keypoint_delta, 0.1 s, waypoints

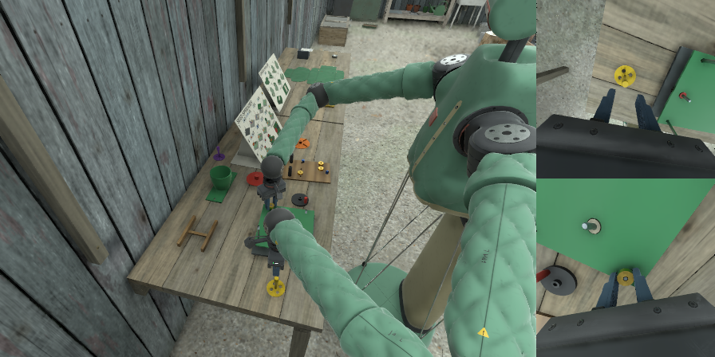R 26 881 840, 0 100 0, -85 0 -52, 26. L 40 804 499, 0 100 1, 15 -1 99, 36. Base. Camera 944, 1 66 75, 100 -2 0

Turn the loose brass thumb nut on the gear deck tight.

R501500500479500472518499527 L500500500499501500499501500 B500500499
